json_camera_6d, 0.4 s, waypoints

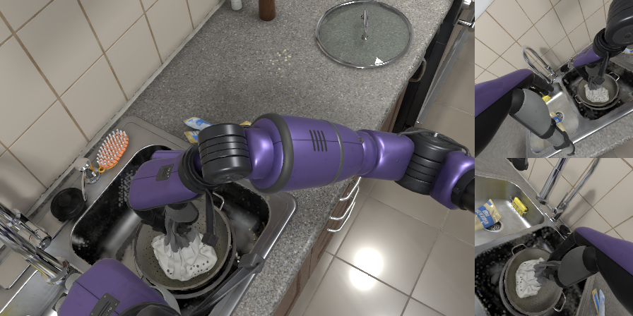R -143 149 1021, 10 52 85, -97 -14 21, 6, tips 33 64 217, 38 102 223, 6 90 218, -22 88 213, -48 92 191. L -144 261 724, 10 52 85, 84 42 -35, 168, tips 26 19 216, 37 -182 218, 7 -183 219, -22 -184 213, -49 -181 180. Camera 1902, -10 -52 -85
{"right": {"position": [-0.143, 0.149, 1.021], "rotation": [-0.227, 0.842, -0.489, -0.968, -0.142, 0.205], "gripper": 0.006, "thumb": [0.033, 0.064, 0.217], "index": [0.038, 0.102, 0.223], "middle": [0.006, 0.090, 0.218], "ring": [-0.022, 0.088, 0.213], "little": [-0.048, 0.092, 0.191]}, "left": {"position": [-0.144, 0.261, 0.724], "rotation": [0.539, -0.744, 0.395, 0.837, 0.417, -0.355], "gripper": 0.168, "thumb": [0.026, 0.019, 0.216], "index": [0.037, -0.182, 0.218], "middle": [0.007, -0.183, 0.219], "ring": [-0.022, -0.184, 0.213], "little": [-0.049, -0.181, 0.180]}}

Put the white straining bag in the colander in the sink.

{"right": {"position": [-0.135, 0.187, 1.083], "rotation": [-0.227, 0.841, -0.491, -0.969, -0.144, 0.201], "gripper": 0.000, "thumb": [0.030, 0.096, 0.205], "index": [0.035, 0.074, 0.212], "middle": [0.007, 0.084, 0.215], "ring": [-0.022, 0.089, 0.213], "little": [-0.048, 0.092, 0.191]}, "left": {"position": [-0.144, 0.261, 0.724], "rotation": [0.539, -0.744, 0.395, 0.837, 0.417, -0.354], "gripper": 0.168, "thumb": [0.026, 0.019, 0.216], "index": [0.037, -0.182, 0.218], "middle": [0.007, -0.183, 0.219], "ring": [-0.022, -0.184, 0.213], "little": [-0.049, -0.181, 0.180]}}
